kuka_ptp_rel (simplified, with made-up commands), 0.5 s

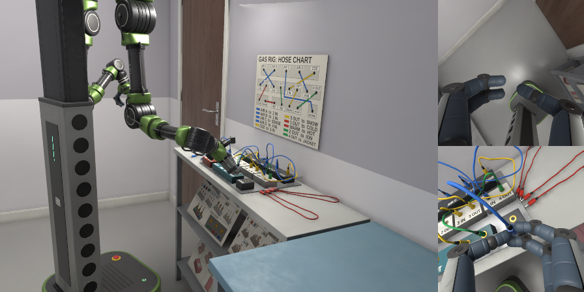R joints 90 -3 93 66 -101 37, 266 -610 932, 63 -36 -70, -65 -73 -22, 0, tips 0 -8 127, 12 13 131, -12 0 128. L joints 26 -14 140 27 -109 100, 358 340 1058, 11 33 -94, 48 -84 -24, 16, tips 0 17 130, 12 -16 131, -12 -16 130. Torso joints 744. Base. Camera -692 -1406 1334, 71 66 -24, 69 -72 3

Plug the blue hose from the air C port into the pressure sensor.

R: PTP_REL {A1 -4.27, A2 2.64, A3 -3.62, A4 -1.64, A5 3.77, A6 0.44}
